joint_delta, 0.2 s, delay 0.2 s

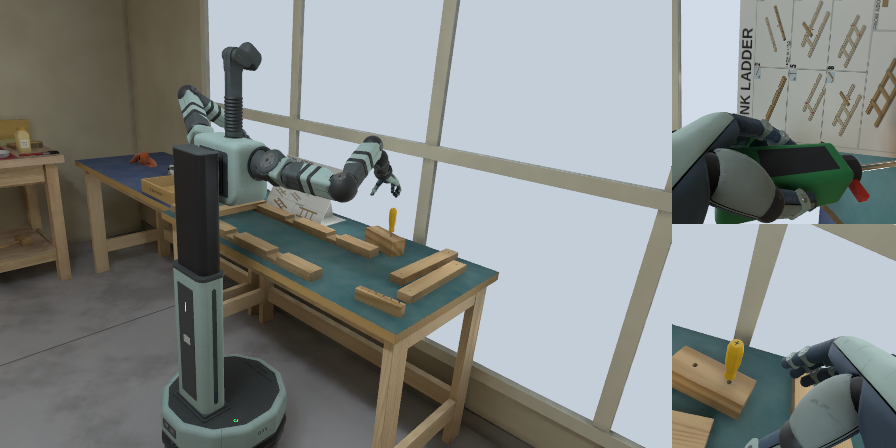R joints 141 94 67 114 72 0 -38, 451 -397 301, 16 43 -89, 94 -34 0, 80, tips 13 -7 104, 18 86 105, 3 86 105, -11 86 102. L joints 168 50 -11 118 16 14 -83, 499 429 247, 25 43 -87, -91 40 -6, 36, tips 11 -21 106, 22 -68 106, 4 -70 107, -10 -90 103. Torso joints 812. Base. Camera -953 -1412 766, 71 63 -33, 68 -73 7

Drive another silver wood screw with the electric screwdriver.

R500501500500500500499500 L469519497500473529473485t503464485i498518497m499514497r500501500 B500500500
